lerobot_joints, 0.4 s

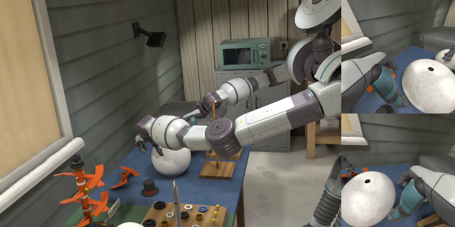R joints 27 71 -29 115 30 -62 102, 639 -461 152, 29 28 -92, 66 -75 -2, 100, tips 22 -2 153, 30 119 155, 6 118 154. L joints 82 -2 -73 47 83 -49 5, 816 -289 156, -28 -30 -91, -75 66 1, 100, tips 22 2 153, 30 -118 155, 6 -119 154. Torso joints 536. Base. Camera 564 1397 914, 8 -95 -32, -99 -5 -10
{"right_j1.pos": 26.6, "right_j2.pos": 71.4, "right_j3.pos": -28.6, "right_j4.pos": 115.4, "right_j5.pos": 29.5, "right_j6.pos": -62.0, "right_j7.pos": 101.6, "right_grip.pos": 84, "right_thumb_x.pos": 21.7, "right_thumb_y.pos": -2.0, "right_thumb_z.pos": 153.1, "right_index_x.pos": 29.8, "right_index_y.pos": 118.7, "right_index_z.pos": 154.8, "right_middle_x.pos": 5.9, "right_middle_y.pos": 118.5, "right_middle_z.pos": 154.4, "left_j1.pos": 81.6, "left_j2.pos": -1.6, "left_j3.pos": -72.8, "left_j4.pos": 47.5, "left_j5.pos": 82.6, "left_j6.pos": -49.1, "left_j7.pos": 5.2, "left_grip.pos": 84, "left_thumb_x.pos": 21.8, "left_thumb_y.pos": 2.0, "left_thumb_z.pos": 153.1, "left_index_x.pos": 29.7, "left_index_y.pos": -118.0, "left_index_z.pos": 154.8, "left_middle_x.pos": 5.9, "left_middle_y.pos": -118.6, "left_middle_z.pos": 154.4, "t1.pos": 536.2, "forward.pos": 0.0, "left.pos": 0.0, "turn_left.pos": 0.0}

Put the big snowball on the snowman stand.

{"right_j1.pos": 25.9, "right_j2.pos": 69.8, "right_j3.pos": -30.5, "right_j4.pos": 112.6, "right_j5.pos": 26.3, "right_j6.pos": -59.2, "right_j7.pos": 102.9, "right_grip.pos": 84, "right_thumb_x.pos": 21.6, "right_thumb_y.pos": -2.0, "right_thumb_z.pos": 153.1, "right_index_x.pos": 29.8, "right_index_y.pos": 119.0, "right_index_z.pos": 154.7, "right_middle_x.pos": 5.8, "right_middle_y.pos": 118.6, "right_middle_z.pos": 154.4, "left_j1.pos": 81.3, "left_j2.pos": -2.7, "left_j3.pos": -77.5, "left_j4.pos": 43.9, "left_j5.pos": 87.7, "left_j6.pos": -44.7, "left_j7.pos": 2.1, "left_grip.pos": 84, "left_thumb_x.pos": 21.8, "left_thumb_y.pos": 2.0, "left_thumb_z.pos": 153.0, "left_index_x.pos": 29.8, "left_index_y.pos": -118.5, "left_index_z.pos": 154.9, "left_middle_x.pos": 5.9, "left_middle_y.pos": -118.5, "left_middle_z.pos": 154.4, "t1.pos": 536.6, "forward.pos": -0.1, "left.pos": 0.2, "turn_left.pos": 0.0}
